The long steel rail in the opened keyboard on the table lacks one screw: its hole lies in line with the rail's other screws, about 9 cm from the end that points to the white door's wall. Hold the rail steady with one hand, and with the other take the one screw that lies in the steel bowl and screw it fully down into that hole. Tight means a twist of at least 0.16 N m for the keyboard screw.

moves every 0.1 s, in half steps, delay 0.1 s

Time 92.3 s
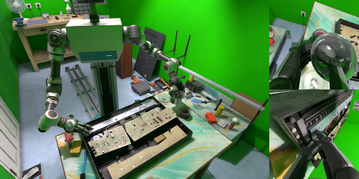C538 R421703407577563507559424528000t500525636i523510656m500533656r477509655e349673481 L588690485536572440420491440000t500508643i523496646m500494646r477495646e531643595

L500558500e492516492
Ri500500499 L500550500e494514492
Rt500506495i500501500 L500540500e496510493
Rt500506494 L498532500500500500500e497506495
Ri500498499m500489500 L500522500
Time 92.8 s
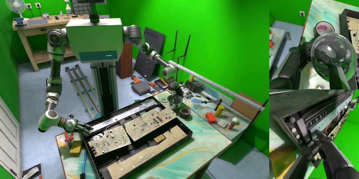C538 R421703407577563507559424528000t500525636i523511656m500533656r477509655e349673481 L588702485536571440420491441000t500508643i523496646m500494646r477495646e529646593

Rt500506494i500497499 L500514500
L500508500
Rm500486498 L500506500
Ri500497500m500488499
Rt500507494m500489499
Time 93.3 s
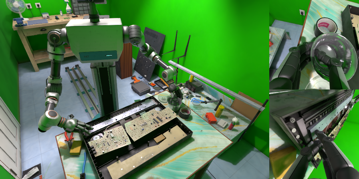C538 R422703407577563507559424528000t500525636i523510655m500534656r477509655e349673481 L588706485537571440420491441000t500508643i523496646m500494646r477496646e529647593

Rt500505496m500489499
Rt500507495i500499500
Rt500509493i500497499 Lt500485492i500508496m500514493r500509495
Rt500507495i500496498 Lt500496499i500502499m500503499r500502499
Lt500501500i500499500m500499500r500499500
Rt500504497i500498499 Lt500501500i500499500m500499500r500499500
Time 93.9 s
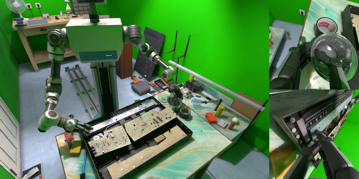C538 R422703407577563507559424528000t500526636i523509655m500534656r477509655e349673481 L588707485537571440420491441000t500509644i523495646m500492646r477494646e529647593

Ri500498499m500488498 Lt500502500i500498500m500498500r500498500
Ri500496499 Lt500502500m500498500r500498500
Ri500498500m500488499 Lt500507500i500491500m500493500r500491500
Rt500504496 Lt500514500i500483499m500488500r500486500
Ri500496499 Lt500516500i500481499m500485500r500483500
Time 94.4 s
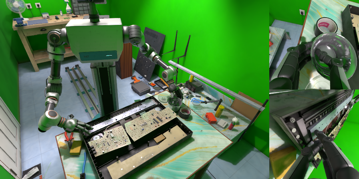C538 R421703407577563507559424528000t500526636i523509655m500534655r477509655e349673481 L588707485537571440420491441012t500515644i523487646m500486646r477487646e529647593

Ri500497499 Lt500512500i500487500
Rt500504496m500488500
Rt500504495
L500496500
Rt500505495i500497499 L501482502
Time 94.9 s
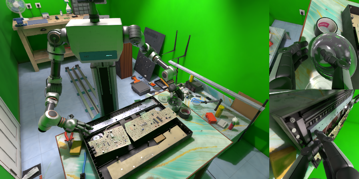C538 R421703407577563507559424528000t500525636i523509655m500533656r477509655e349673481 L588706485537571440420491441035t500527644i523474646m500475647r477475646e529647593

L501466502
Ri500496499 L501448502
Rt500507494i500497500m500489499 L501438504
L499432504
Rt500506496i500496500 L498436501e501488511
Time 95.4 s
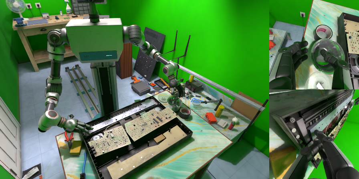C538 R421703407577563507559424528000t500525636i523509656m500533656r477509655e349673481 L588692486537571440420491441035t500527644i523474646m500474647r477475646e531642596

Rt500506495 L496450499e489506501
L497466497e483518494
Rt500507495i500492498 L499482498e487514495
Ri500498499 Le495506497
Ri500491497
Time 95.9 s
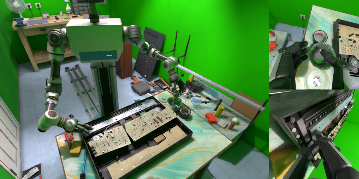C538 R421702407577563507559424528000t500526636i523508656m500534656r477509655e349673481 L587684486537571440420491441035t500527644i523474646m500474647r477475646e528644595

Rt500505496i500499499m500488499
Rt500506495i500500499m500488498 Lt500501501i500499501m500499500r500498501
Ri500499499 Lt500510504i500485503m500490503r500485503
Rm500488499 Lt500525505i500462502m500474504r500461502
Ri500498500 Lt500538502i500436489m500462501r500436489
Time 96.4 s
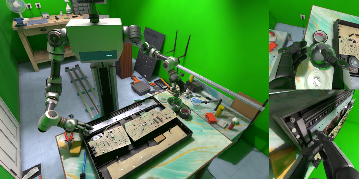C538 R421703407577563507559424528000t500527636i523509655m500534655r477509655e349673481 L587684486537571440420491441053t500535648i523460650m500465649r477460650e528644595

Rt500505495 Lt500541497i500443484m500461497r500443484
Lt500529496i500460481r500460482
Rm500488500 Li500483489
Ri500497499 Li500491493r500490492
Li500495496
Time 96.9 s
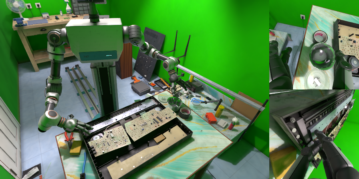C538 R421703407577563507559424528000t500526635i523509655m500534656r477509655e349673481 L587684486537571440420491441126t500574646i523401632m500427647r477399631e528644595

L501500496500498502500t500498499m500504500r500498498
Rm500488499 L506498485500492510500t500491499m500510500
L511498472500488518500t500489499m500512500
L518496459500482527500t500490499m500511499
L522496452502476533500t500492500m500511500
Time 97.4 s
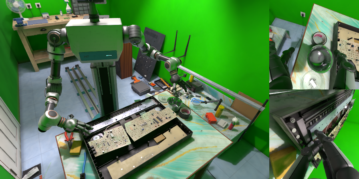C538 R421703407577563507559424528000t500526636i523509655m500534656r477509655e349673481 L589684482533574442425483436111t500566645i523398629m500437647r477400631e531647592

Rm500488499 L524496444503470536500t500493500m500511500
Rt500506496 L526496438503468538500t500493500m500512500
L528496437505466538500t500493500m500512499
Rm500488498 L528498437507464539500t500493499m500512494
Ri500497500m500488499 L528498437507464537500t500492500m500512489
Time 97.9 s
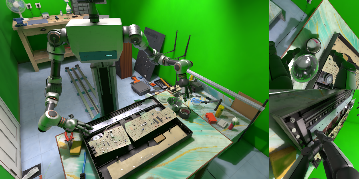C538 R421703407577563507559424528000t500526636i523509655m500534656r477509655e349673481 L597683465519586453462463415081t500555645i523398629m500457645r477400631e551654565

Rt500505495 L526500436508464535500t500492500m500513486e549504401
Rt500505495 L526502436510462533500t500491497m500511489e544500400
Ri500499500 L528504437513462532500t500490494m500510494e539492401
Ri500496499 L528506437513462530500t500490491m500509498e535486400
Ri500495498 L528508437513460530500t500490488m500511499e529484400
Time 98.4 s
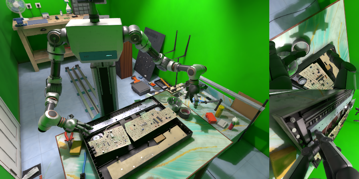C538 R421703407577563507559424528000t500527635i523509656m500534655r477509655e349673481 L604684448504594467506466406050t500542641i523398629m500474631r477400631e563653538

Ri500494498 L528510437514460528500t500488488m500505499e523480399
Ri500497499 L526510436516460527500t500490492m500505500e523472399
Ri500499500 L526512436518458525500t500492496m500503500e528456404
L526512438519460523500t500494499e531442409
L526512445518464519500t500495500e522440413
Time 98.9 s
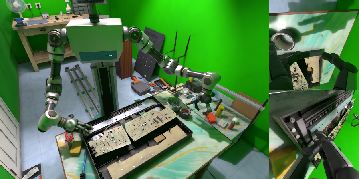C538 R421703407577563507559424528000t500527635i523509656m500534655r477509655e349673481 L611687431489598481548489413028t500528628i523398629m500482631r477400631e571642510

Rt500505496i500499499 L522512454515468516500t500493501
L517510463512474511500
Rm500487499 L512508470510482509500t500495500e503456445
Ri500498499 L509504480507488504500t500500499m500501500e506462460
Rt500505495i500496499 L507502487506492501500t500497498i500502502m500507497r500499499
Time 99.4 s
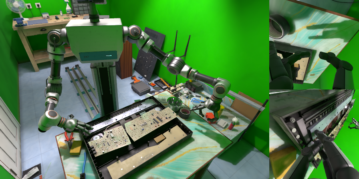C538 R421703407577563507559424528000t500527636i523510655m500534655r477509655e349673481 L615690422481598489565504424021t500521629i523398629m500482630r477400631e573631494

Ri500498500 L501502494502496500500t500498500i500499500m500501500r500498498
Rm500488500 L500500498500498500500t500497499i500501501m500505498r500499499
Ri500496499 L500500500t500499501i500499499m500497502r500496497
Ri500497499m500488499 Lm500497501
R500500500 L500502500i500497497r500497497
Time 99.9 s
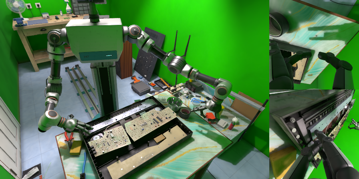C538 R421703407577563507559424528000t500526636i523509655m500534656r477509655e349673481 L616690421481598490568505427017t500519629i523400631m500485630r477398630e573628491

Re504506501 L500506500r500499499
Ri500496499e504514499 L500514500e500516502
R500498500m500488499e499520498 L500522500e500524502
Re495526495 L500526500e500528500
Re496530493 L500532500e500532500
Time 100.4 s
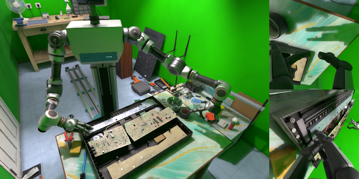C538 R421702407577563507559425528000t500526635i523508655m500534655r477509655e349676481 L616694421481598490568505427019t500519629i523400631m500483630r477397629e573631491

Rt500506496e496534491 L500536500e500536500
Re496534491 L500538500e500540500
Re497534489 L500538500e500540500
R500500500t500505495e499534489 L500536500e500538500
R500502500i500497500e498530491 L500532500e500534500
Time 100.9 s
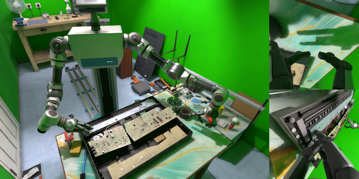C538 R421702407577563507559425528000t500527636i523508655m500534655r477509655e348686478 L616705421481598490568505427019t500519629i523400631m500483630r477397629e573643491

Rm500488500e498526491 L500528500e500528500
Rt500505495i500498500e500520492 L500524500e500522500
Ri500499500 L500516500e502514500
Le500506500
Rm500488499
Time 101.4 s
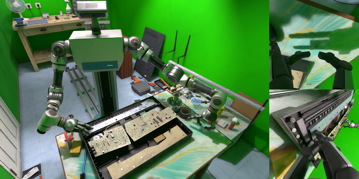C538 R421702407577563507559425528000t500526636i523508656m500534656r477509655e347691476 L616710421481598490568505427019t500519629i523400631m500483630r477397629e573648491

hold
Ri500501500
Rm500488499
Ri500502500 L500502498
Ri500500499 L501512496500504502500
Rt500506496 L501526496501508502500
